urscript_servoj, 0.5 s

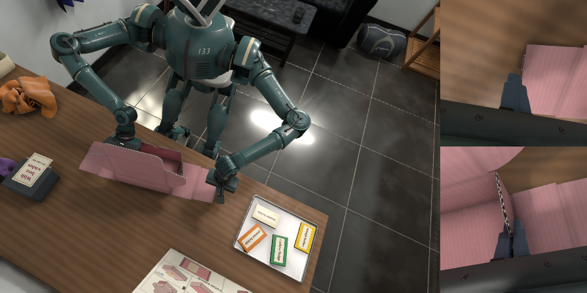R joints 102 30 -117 106 -121 58 -96, 536 -99 26, 54 6 -84, 9 -100 -1, 3. L joints 86 52 -90 92 -93 86 -141, 496 285 25, 1 -1 -100, -2 -100 1, 0. Torso joints 254. Base. Camera 850 302 974, -49 -7 -87, -33 94 11
servoj([1.7722, 0.5253, -2.0403, 1.8436, -2.1085, 1.0165, -1.6745]) # right
rq_move(249) # right
servoj([1.4937, 0.9149, -1.5792, 1.6063, -1.6174, 1.4972, -2.4664]) # left
rq_move(255) # left
set_torso([0.254])
set_base([0.000, 0.000, 0.0000])

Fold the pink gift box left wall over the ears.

servoj([1.7375, 0.5030, -2.0589, 1.8252, -2.1698, 1.0171, -1.6197]) # right
rq_move(254) # right
servoj([1.4586, 0.9133, -1.5974, 1.5962, -1.6426, 1.4524, -2.4691]) # left
set_base([0.000, 0.000, 0.0001])
